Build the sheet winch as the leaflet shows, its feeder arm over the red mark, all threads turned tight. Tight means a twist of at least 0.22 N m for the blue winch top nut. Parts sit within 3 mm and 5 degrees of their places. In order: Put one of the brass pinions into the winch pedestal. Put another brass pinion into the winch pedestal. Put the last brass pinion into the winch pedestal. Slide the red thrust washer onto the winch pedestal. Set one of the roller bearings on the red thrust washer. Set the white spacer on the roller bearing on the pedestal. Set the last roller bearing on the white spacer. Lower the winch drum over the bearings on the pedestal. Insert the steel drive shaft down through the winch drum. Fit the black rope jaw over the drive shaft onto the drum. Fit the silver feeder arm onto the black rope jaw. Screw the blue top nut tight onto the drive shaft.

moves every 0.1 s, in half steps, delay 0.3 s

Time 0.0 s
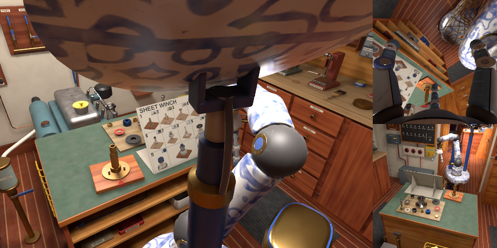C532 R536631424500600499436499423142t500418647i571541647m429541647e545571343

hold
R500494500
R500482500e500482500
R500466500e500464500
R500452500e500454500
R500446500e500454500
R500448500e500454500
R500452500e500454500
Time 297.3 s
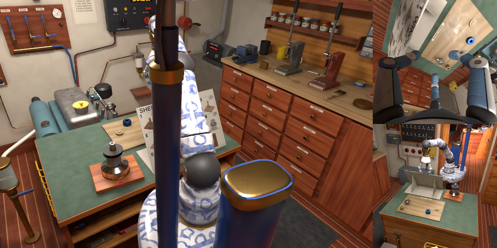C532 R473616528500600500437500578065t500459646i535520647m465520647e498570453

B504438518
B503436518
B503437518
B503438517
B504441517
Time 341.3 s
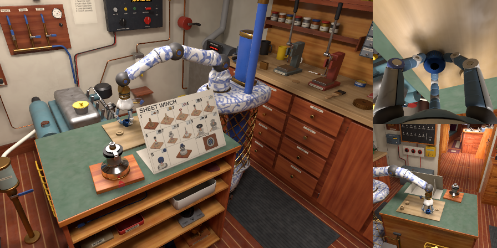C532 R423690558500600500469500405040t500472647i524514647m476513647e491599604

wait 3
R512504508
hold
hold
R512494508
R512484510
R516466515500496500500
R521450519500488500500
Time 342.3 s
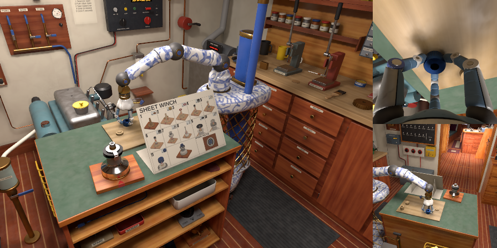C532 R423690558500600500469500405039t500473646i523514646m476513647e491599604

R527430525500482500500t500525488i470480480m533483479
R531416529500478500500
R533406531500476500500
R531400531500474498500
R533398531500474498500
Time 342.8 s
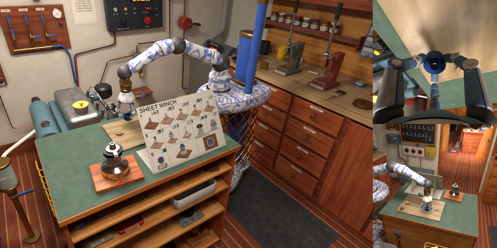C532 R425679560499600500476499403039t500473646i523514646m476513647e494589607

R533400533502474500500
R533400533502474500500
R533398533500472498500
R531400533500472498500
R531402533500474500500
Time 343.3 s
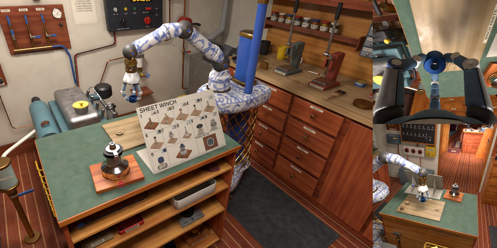C532 R433654567499600500498500400039t500473646i523513646m476514647e504571616

R531410531500476500500
R529422527500478498500
R523436525500482498500
R517450521500486498500
R513466516500490500500
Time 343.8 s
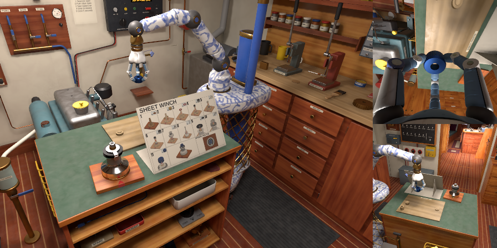C532 R441628574499600500522500402039t500473646i523513646m476514647e514560623

R510482512500494500500
hold
R502498506
hold
hold
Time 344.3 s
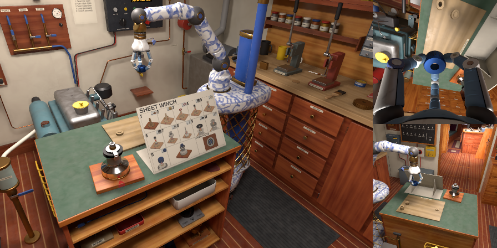C532 R445616577500600500533500406039t500473646i523513646m476514647e518557626

hold
hold
hold
R502500504
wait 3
B500502500
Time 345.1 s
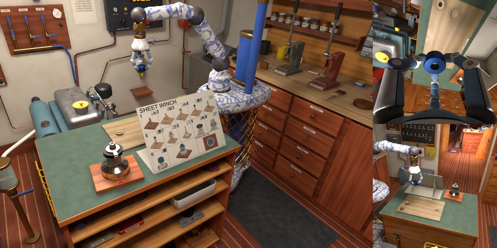C532 R444616577500600500533500406039t500473646i523513646m476514647e518557626

B498505499
B495511498
B492516497
B488521496
B484527499
B480532500
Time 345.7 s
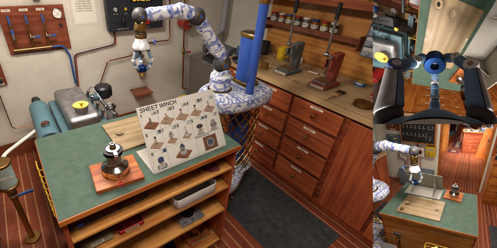C532 R446616576500600500533500405039t500473646i523513646m476514647e519557624

B474539507
B470543506
B465547510
R494506500 B460550516
B456553519
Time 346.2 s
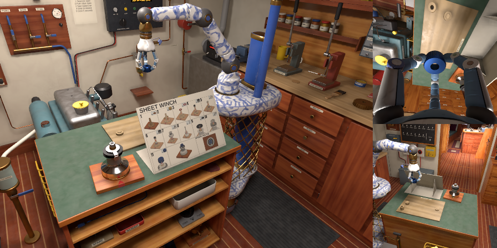C532 R453615574500600500527500404039t500473646i524513646m476514647e524559618

B456553518
B462552511
R506504486 B476546496
B484541490
B487537489
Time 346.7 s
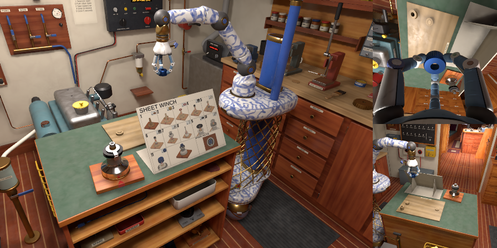C532 R473615563500600499528499404039t500473646i524513646m476514647e545561602

B488535491
B489532492
B489528493
B490524495
B492520496
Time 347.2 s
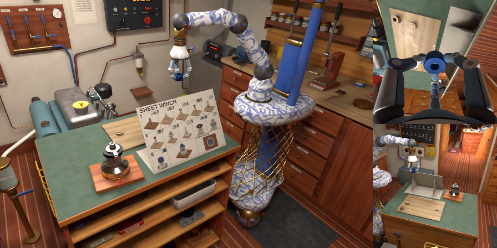C532 R496616548500600500526500403039t500473646i524513646m476514647e565561588

B494515497
B496509498
hold
B500505498
B500511494
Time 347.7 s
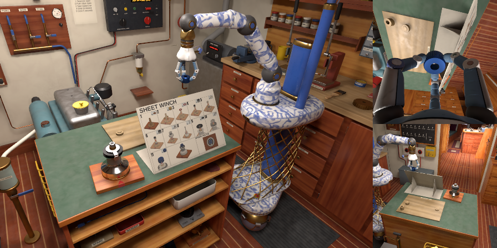C532 R503616543500600500524500403039t500473646i524513646m476514647e575561581

B500520488
B500527484
B500534480
B501540477
Ri470479479 B501545474
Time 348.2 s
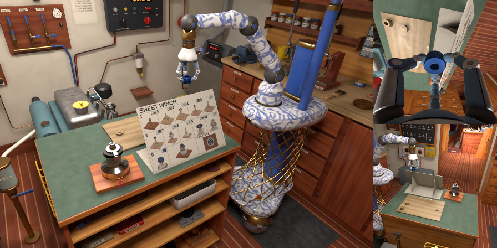C532 R504616541500600499523500403039t500473646i524513646m476514647e577561578

B501549471
B501553469
B502555469
B502555469
B501553469
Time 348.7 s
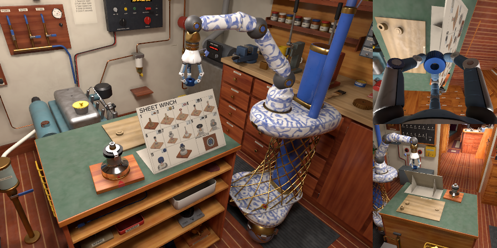C532 R508616534500600500514500401039t500472646i524513646m477514646e584561564

B501552469
B501549471
Ri468481479m531481479 B501546474
B500540478
B499534482
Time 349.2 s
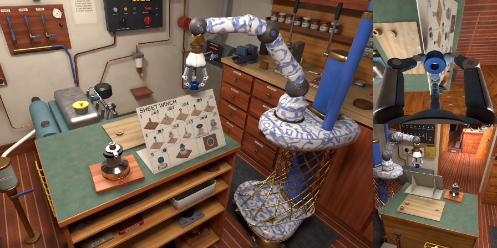C532 R513616524500600500503500400039t500472646i524513646m477514646e592561545

B499526484
B500519487
B501512492
B501506497
B502508496
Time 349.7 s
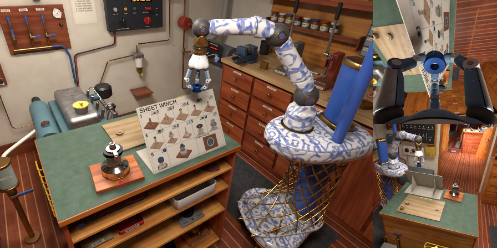C532 R516616515500600500494500400039t500472646i524513646m477513646e598559534

B505516492
B508527485
B511537480
B513546476
B515552473
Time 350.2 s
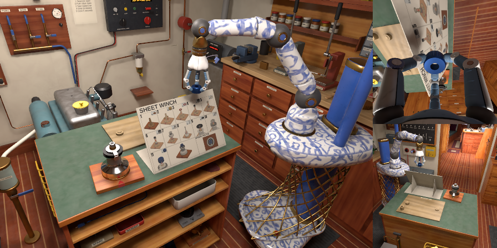C532 R515616513500600500492500400039t500472646i524513646m477513646e599559530

B516556470
B517559467
B518561467
R504502503 B518560468
B517557469
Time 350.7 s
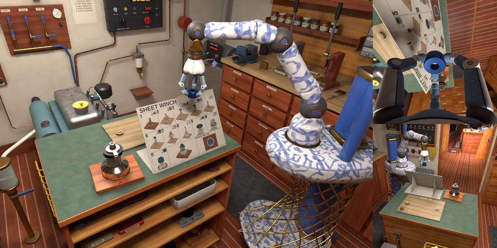C532 R510616501500600500483500402039t500472646i524513646m477513646e595559511

B516551470
B513545474
B510540481
B507530486
B506517491
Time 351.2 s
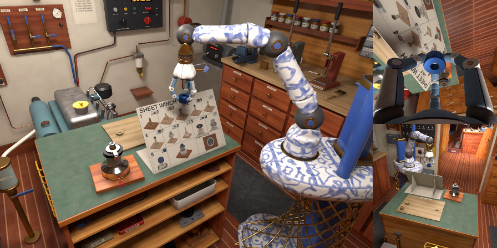C532 R502616490500600499471499404039t500472646i524513646m476513646e591557486

B505508494
B504505498
B508509498
B515516496
B523523494
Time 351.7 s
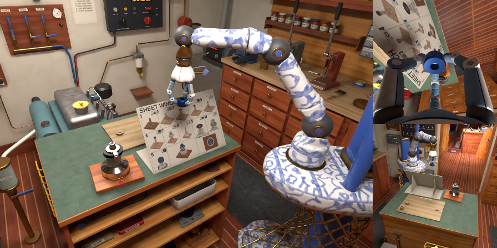C532 R501616483500600500468500405039t500472646i524513646m477513646e581561476

B529529492
R500498500 B534533490
B538537490
B542540489
B543542489
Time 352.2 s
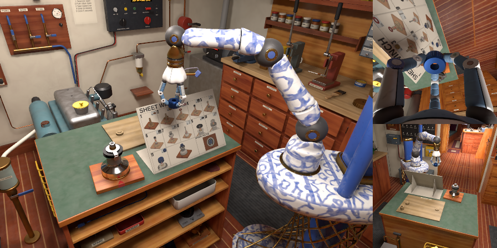C532 R490616477499600500466500406039t500472646i524513646m476513646e572561469

B544543488
B543542488
B542540489
Ri469479479m532483479 B538537490
B534533491
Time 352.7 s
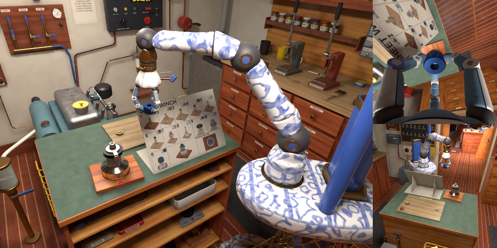C532 R466616464500600500462500407039t500472646i524513646m476513646e549561453

B529529492
B523522494
B517516496
B510509498
hold
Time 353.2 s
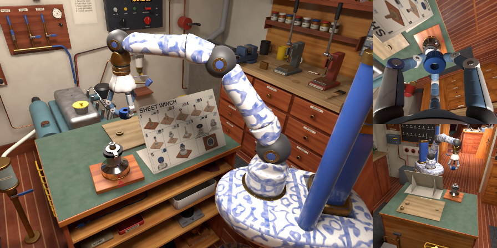C532 R446616454500600500459500409039t500472646i524513646m477514646e528561440

hold
hold
hold
hold
hold
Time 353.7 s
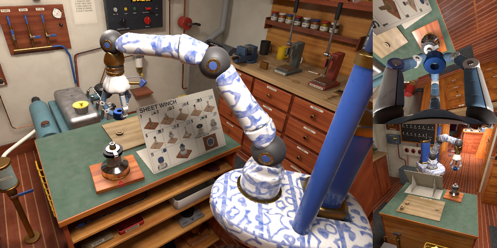C532 R443616453500600500459500409039t500472646i524513646m477514646e523561437

R497506503500498500500t500525489i468481479m531481480
R491516502
R484532506500494500500
R478548509500492500500
R471566513500488500500
R464576514500486500500
